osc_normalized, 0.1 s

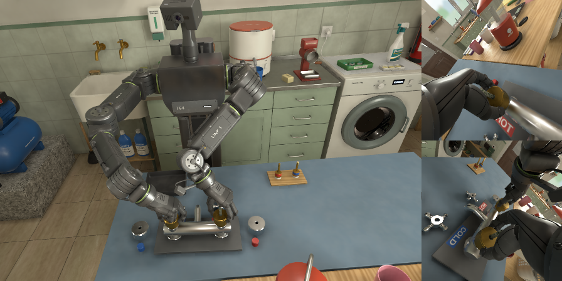R 618 -74 95, 0 0 -100, 1 100 0, 38, tips 12 13 105, 20 64 105, 5 64 105, -8 35 48, -18 35 43. L 619 77 95, 0 0 -100, -47 -88 0, 38, tips 14 -13 104, 20 -64 105, 5 -63 105, -8 -35 47, -18 -35 43. Base. Camera 1136 66 735, -82 -1 -57, 3 100 -6

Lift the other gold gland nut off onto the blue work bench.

[0.001, 0.001, 0.004, 0.001, 0.000, 0.003, 0.43, 0.000, 0.000, 0.000, 0.000, 0.000, 0.000, 0.000, 0.000, 0.000, 0.000, 0.000, 0.000, 0.000, 0.000, 0.000, -0.001, 0.000, 0.006, -0.004, -0.003, 0.007, 0.43, 0.000, 0.000, 0.000, 0.000, 0.000, 0.000, 0.000, 0.000, 0.000, 0.000, 0.000, 0.000, 0.000, 0.000, 0.000, 0.000, 0.000, 0.000]
